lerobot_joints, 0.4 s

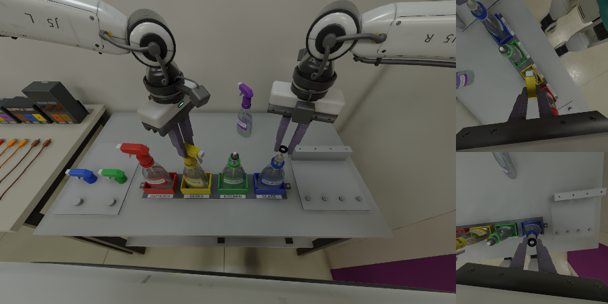R joints 110 33 -105 104 -74 83 -101, 436 -127 983, 0 0 -100, -20 -98 0, 23. L joints 123 31 -121 108 -67 70 132, 423 134 973, 1 0 -100, -92 40 0, 21. Torso joints 361. Base. Head 3 52. Camera 145 4 1323, 61 4 -79, 6 -100 0
{"right_j1.pos": 110.4, "right_j2.pos": 33.5, "right_j3.pos": -105.0, "right_j4.pos": 104.4, "right_j5.pos": -74.4, "right_j6.pos": 82.6, "right_j7.pos": -100.5, "right_grip.pos": 18, "left_j1.pos": 122.5, "left_j2.pos": 31.1, "left_j3.pos": -121.1, "left_j4.pos": 108.5, "left_j5.pos": -66.9, "left_j6.pos": 70.5, "left_j7.pos": 132.3, "left_grip.pos": 17, "t1.pos": 361.5, "forward.pos": 0.0, "left.pos": 0.0, "turn_left.pos": 0.0, "pan.pos": 3.4, "tilt.pos": 52.0}

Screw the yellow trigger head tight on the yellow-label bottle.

{"right_j1.pos": 108.4, "right_j2.pos": 33.3, "right_j3.pos": -107.7, "right_j4.pos": 105.4, "right_j5.pos": -77.1, "right_j6.pos": 79.0, "right_j7.pos": -99.7, "right_grip.pos": 16, "left_j1.pos": 118.1, "left_j2.pos": 33.0, "left_j3.pos": -115.8, "left_j4.pos": 108.2, "left_j5.pos": -70.0, "left_j6.pos": 74.4, "left_j7.pos": 84.0, "left_grip.pos": 0, "t1.pos": 361.8, "forward.pos": -0.2, "left.pos": 0.0, "turn_left.pos": 0.0, "pan.pos": 3.3, "tilt.pos": 51.9}
